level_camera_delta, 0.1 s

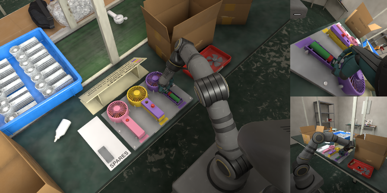R 1 899 635, -6 100 -4, -79 -7 -61, 3, tips 16 27 90, 17 48 92, 6 37 53. Base. Camera 922, -8 83 56, 100 10 0

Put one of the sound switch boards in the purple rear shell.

R500502497500500500497t501509496i500492495m500500500 B500500500
